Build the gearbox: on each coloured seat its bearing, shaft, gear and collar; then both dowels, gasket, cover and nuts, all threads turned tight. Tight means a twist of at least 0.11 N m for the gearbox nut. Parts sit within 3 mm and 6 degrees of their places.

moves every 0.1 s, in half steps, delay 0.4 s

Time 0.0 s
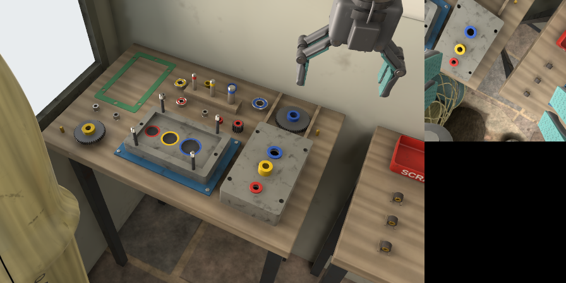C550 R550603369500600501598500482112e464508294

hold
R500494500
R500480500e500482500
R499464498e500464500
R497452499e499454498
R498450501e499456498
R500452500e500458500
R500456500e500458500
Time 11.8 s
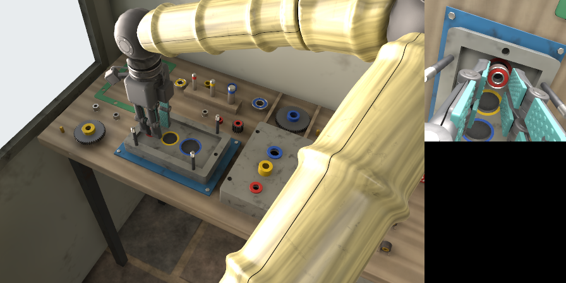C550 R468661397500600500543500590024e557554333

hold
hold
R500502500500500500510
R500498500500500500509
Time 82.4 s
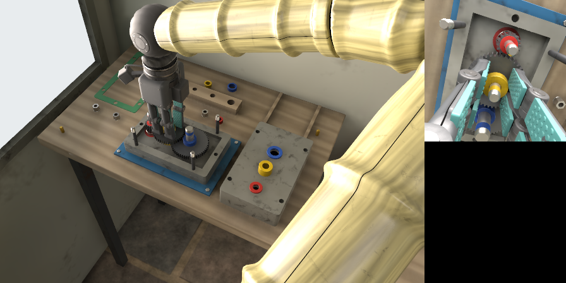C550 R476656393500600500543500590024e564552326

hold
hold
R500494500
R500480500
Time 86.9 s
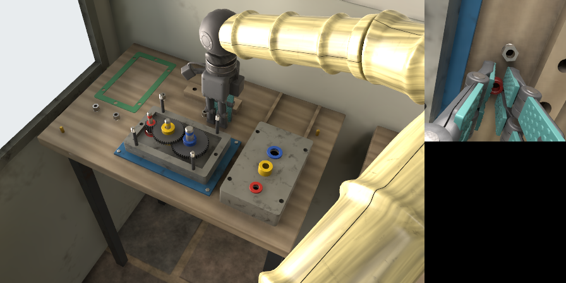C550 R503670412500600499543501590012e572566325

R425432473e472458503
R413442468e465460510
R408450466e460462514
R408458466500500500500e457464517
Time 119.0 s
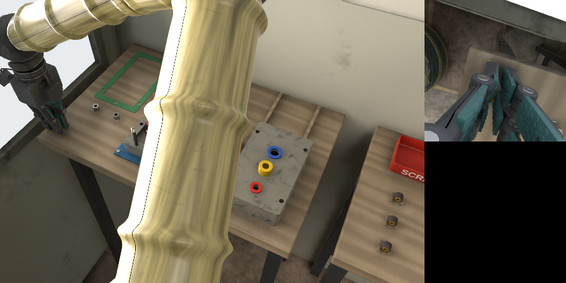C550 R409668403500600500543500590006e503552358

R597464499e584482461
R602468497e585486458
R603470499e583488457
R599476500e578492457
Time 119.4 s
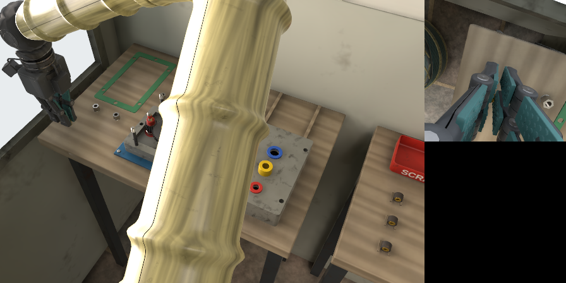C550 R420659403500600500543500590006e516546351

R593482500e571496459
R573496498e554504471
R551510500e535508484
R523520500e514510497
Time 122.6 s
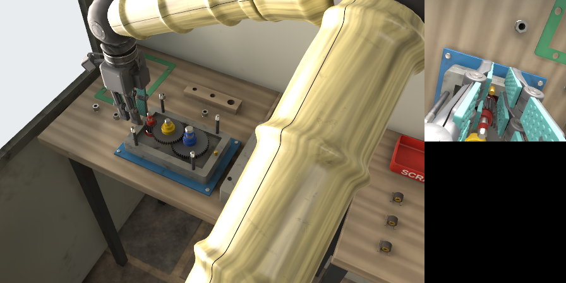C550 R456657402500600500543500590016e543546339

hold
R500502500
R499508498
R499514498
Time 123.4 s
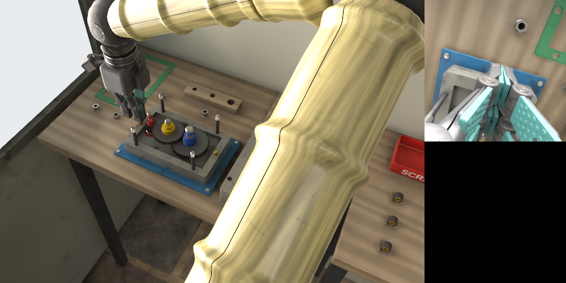C550 R456658402500600501543499590000e542546339

R500528500
R500532500498500501500
hold
R500532500
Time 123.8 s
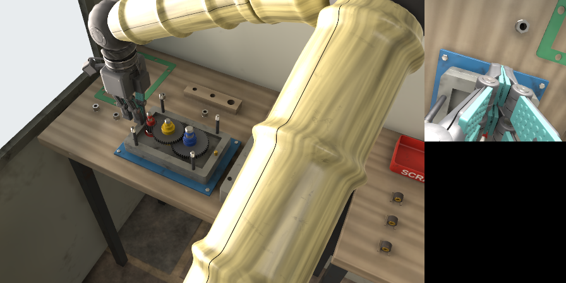C550 R456659402500600501543499590000e542547340

hold
hold
R500514500
R500498500
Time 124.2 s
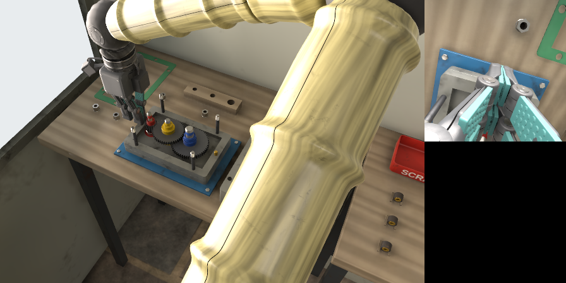C550 R456659402502600500543499590000e541547341

R499480504499492504500
R499464509497480503500e515506495
R497466522492454507500e520530508
R498478537487430511500e518554521
R496488544486418513500e512566530
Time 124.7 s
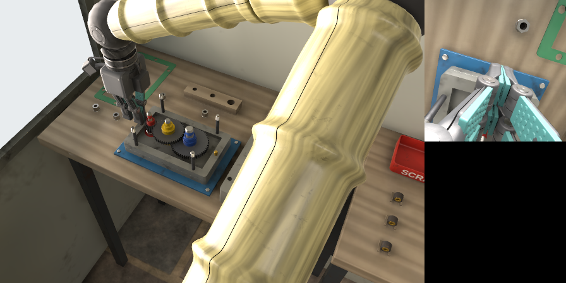C550 R456659403501600500542500591000e542547340

R495494546487414517500e505572534
R495496546487414519523e500574536
R495500548489412523500
R496504550490412527500
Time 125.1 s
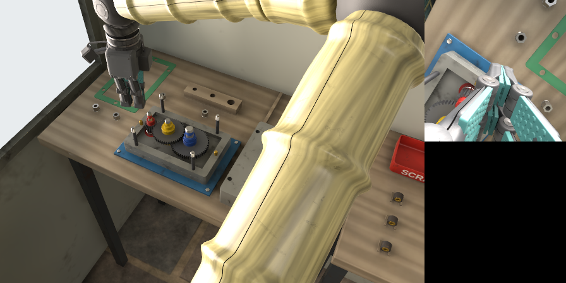C550 R455652410495599491496509600000e546556343

R495510548491414530500e483574536
R495516542494418532500e482576534
R496524527497446522500e490556520
R499524509501478508500
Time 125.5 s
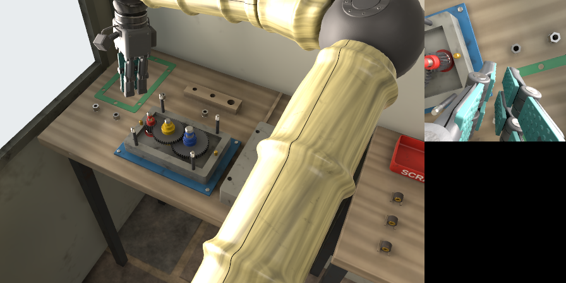C550 R455652419490597479442511581022e545568349

R497516499
hold
hold
hold
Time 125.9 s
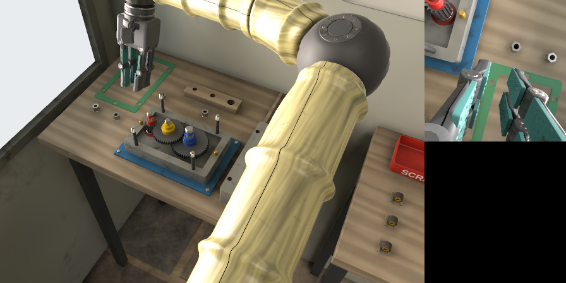C550 R454656426485594469410500544023e542582355

R501530502
R501558502498500501500
R501560502e500534506
R501540502e501526504
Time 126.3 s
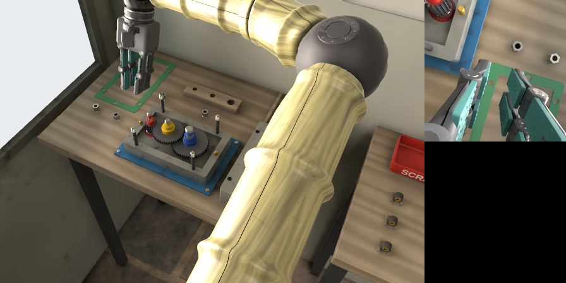C550 R454657426485594470410500543023e542583356

R499520498
R499514498
R499510498500500500477
hold
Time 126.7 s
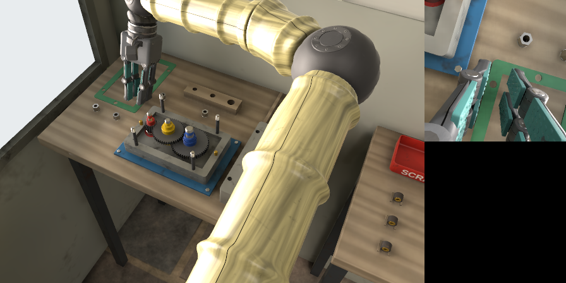C550 R454667427485594469410500543023e541588357

hold
hold
hold
hold
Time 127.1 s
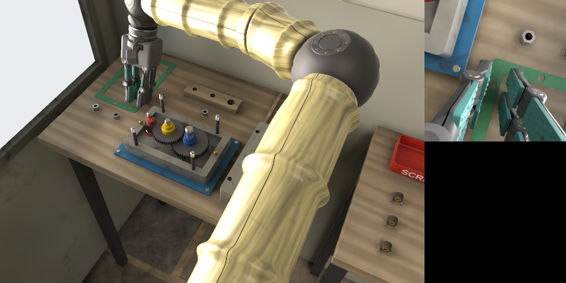C550 R454668426485594469410499543014e541589357

R499494498
R501476497499502498500
R501460497501512497500
R500452494502524495500e513468487
R499454492504532494500e518466483
R500458487504534494500e524464477
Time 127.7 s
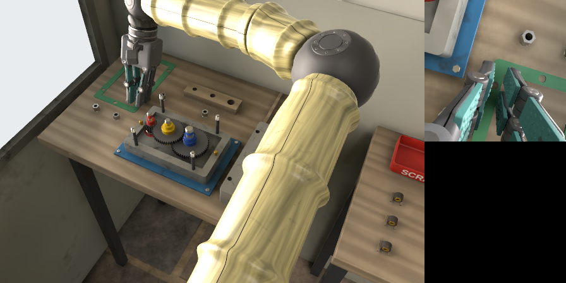C550 R454668426485594469410500543014e541589357

R502458482504536494500e527462474
R503458478505536496500
R504460475503534497500
R505466471501534497500
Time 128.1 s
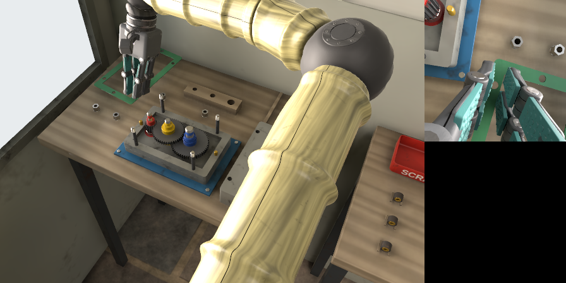C550 R454659425484595473418502557014e544582354

R504468469503536497500
R504468467504536499500
R504470463502536499500e530470464
R506474462502536499500e530474464
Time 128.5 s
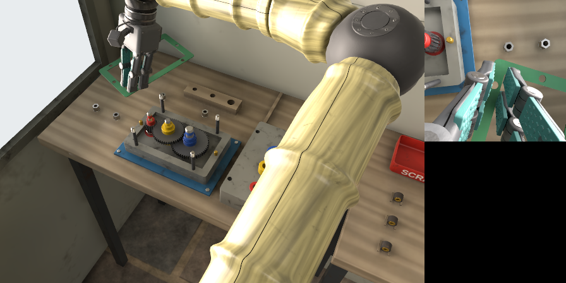C550 R455650421481596481436502576014e550574348

R504476463502534499500
R504476461501534502500
R504478461501536502500
R505480460501536502500
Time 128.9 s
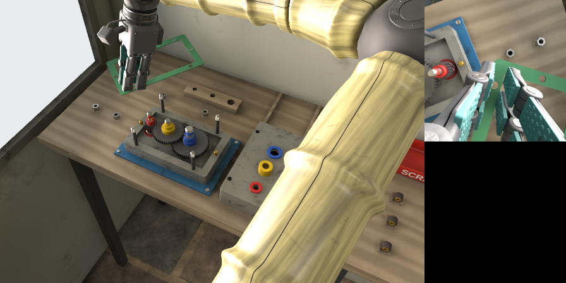C550 R456644413478597489459501591014e556566341

R505480460501534504500e526474459
R505482460501534504500e528478459
R507482458499536504500e526476457
R507484458499536504500e523474456
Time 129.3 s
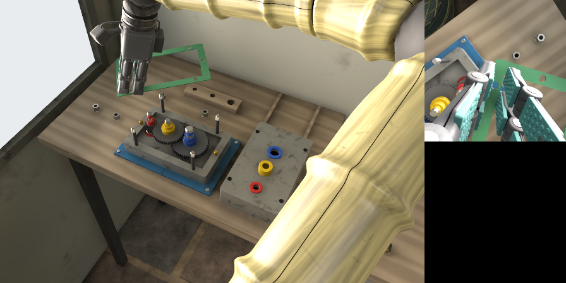C550 R457639405475597497484499599014e562559332

R504486456500534506500e521476457
R505492458500534506500e521478457
R504504463500534506500e517482464
R505518471498530507500
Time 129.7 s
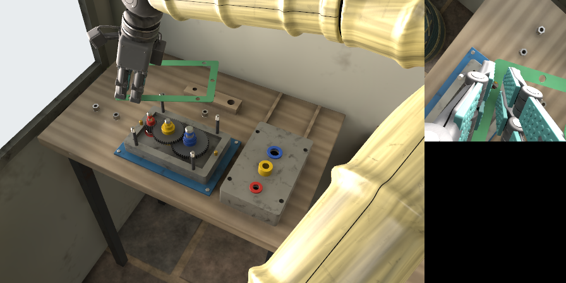C550 R458635396472596504511499599014e567553323

R501524483499518504500
R501524496
R498514501
hold
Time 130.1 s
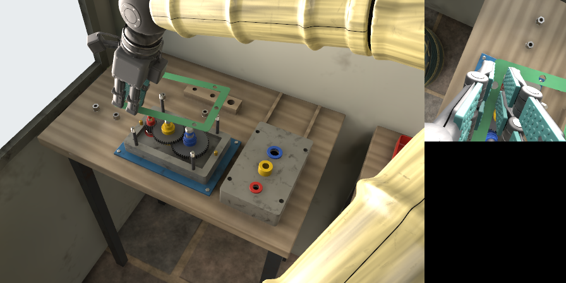C550 R459634387470595512536499593014e571548314

hold
hold
R500508500
R499514498
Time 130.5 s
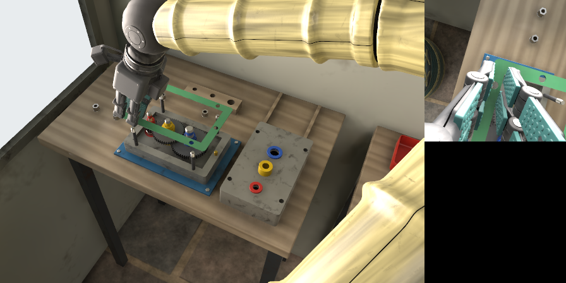C550 R459638385469594514544501590014e572548313

R499520498
R501522497502498499500
R500520500
R500516500e502510506
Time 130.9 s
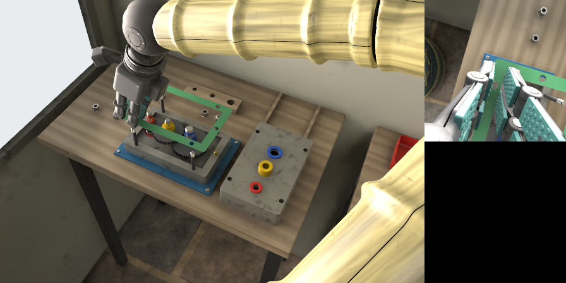C550 R460640385469594514543500590014e572549314

R500512500
R500510500
R498508501
R498508501
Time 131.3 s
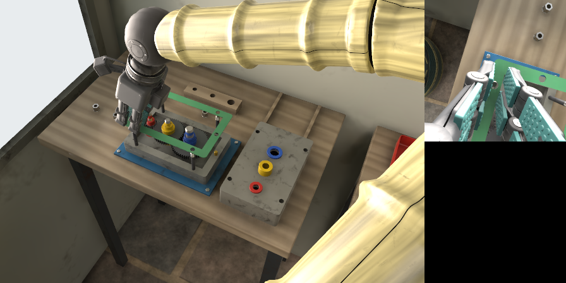C550 R460644385469594515542500591014e572550315

R500510500
R500510500
R499508498
hold
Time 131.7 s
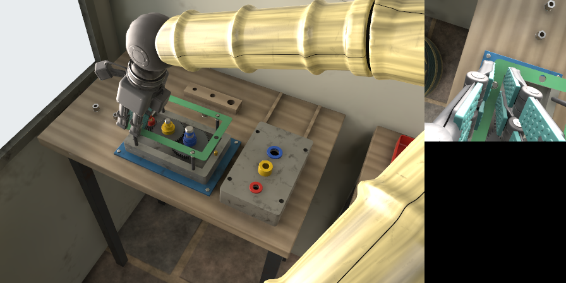C550 R460646385469594515543500590014e572551316

hold
hold
R500520500
R500540500
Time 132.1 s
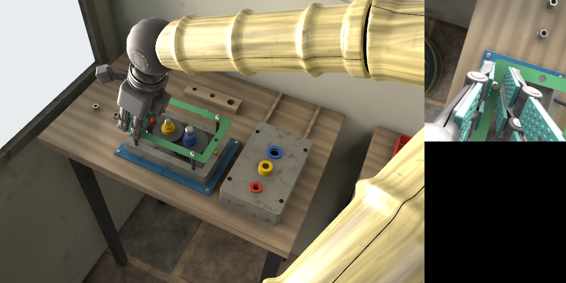C550 R460648385469594515543500590014e572551316

R498548501e498522520
R500544500
R500534500
R499520498
hold
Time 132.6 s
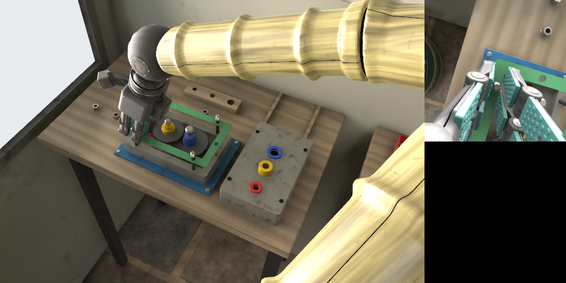C550 R460652385469594515543500590014e571552318

hold
R498502501500500500510
R500498500500500500507
R500484500500498500500
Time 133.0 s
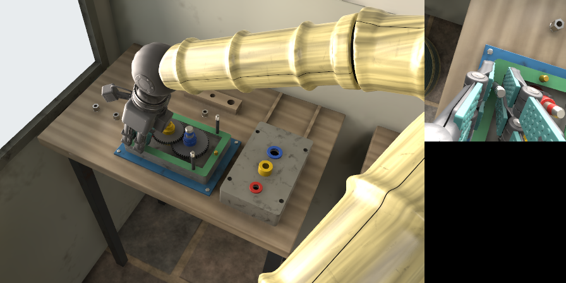C550 R460660385469594515543500590014e571555320

R502464499501494497500
R512442498504480492500e511488477
R527430493506464487500e522490465
R552432486509452484500e534496450
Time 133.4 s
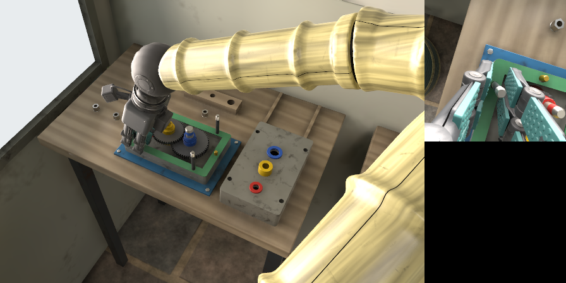C550 R460660385469594515543500590023e571555320

R572438482509446482500e543502441
R586450479507444483500e549512439
R594462479506444481500e550518436
R598474477504442482500e548524437
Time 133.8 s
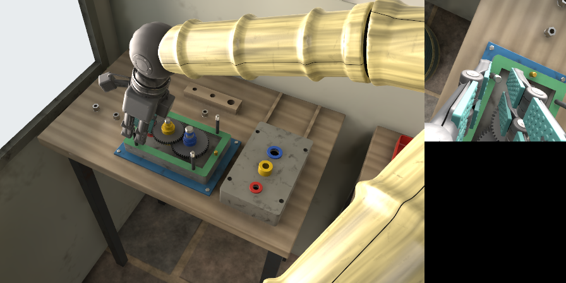C550 R463649384472595513529495596021e573553315

R599482475502442482514e546526438
R602486476502444482500e543528439
R602490476501442483500e543532439
R601496474499442484500e539534440
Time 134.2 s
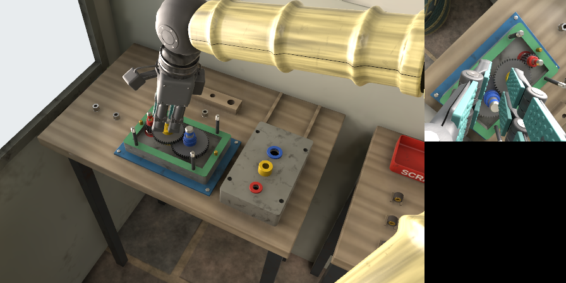C550 R480638380480597510488488598021e584555302

R601500474499442485500e535534442
R595508476497446486500e531534447
R584516480497450486500e524532458
R559528486496460489500e517528475
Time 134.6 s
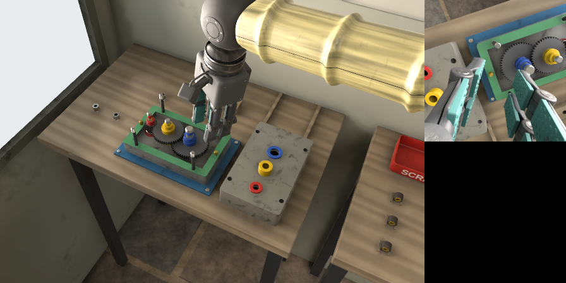C550 R505634374489599505442490581035e595564285

R535534492497472492500
R514534497498486494500
R501526497
R497514499
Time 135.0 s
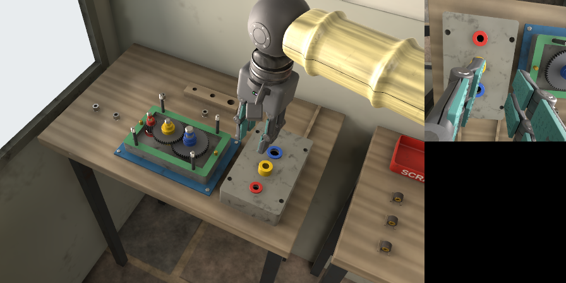C550 R522636369497600502417496556035e600569276

R500504500500500500500
hold
hold
R496530501
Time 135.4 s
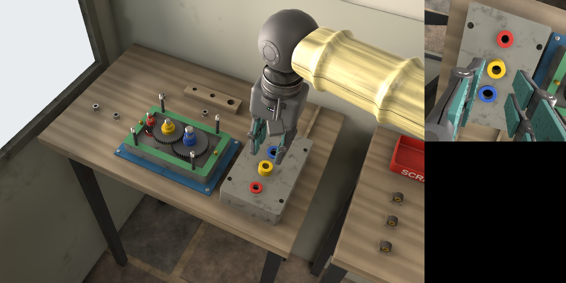C550 R527643368500600500411500545035e602572275

R494558502
R496566501
R498554501
R499536498e505518502
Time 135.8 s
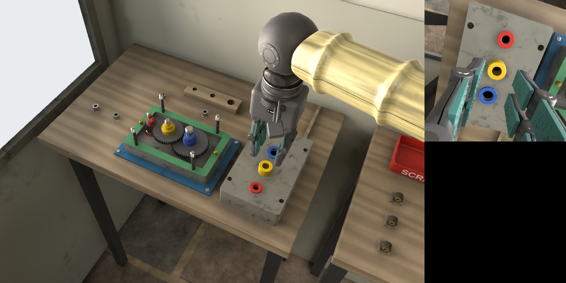C550 R527643368500600500410500545035e602573275

R499518498
R500508500
hold
hold
